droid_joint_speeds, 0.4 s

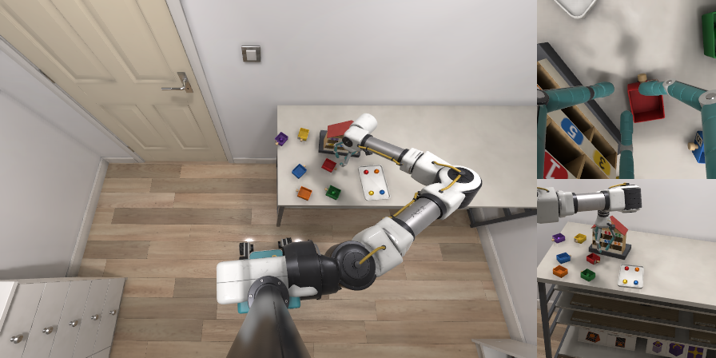R joints 91 67 -115 105 83 -66 -64, 512 -425 89, 0 0 -100, -23 97 0, 32, tips 0 -23 200, 19 12 200, -19 11 199. Torso joints 504. Base. Camera 32 -16 1153, 36 -3 -93, -9 -100 -1

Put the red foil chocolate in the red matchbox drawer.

[-0.02, 0.29, -0.08, -0.26, 0.10, 0.13, -0.85, 0.82, 0.000, 0.000, 0.000, 0.000, 0.000, 0.000, 0.000, 0.000, 0.000, -0.004, 0.000, 0.000, 0.000]
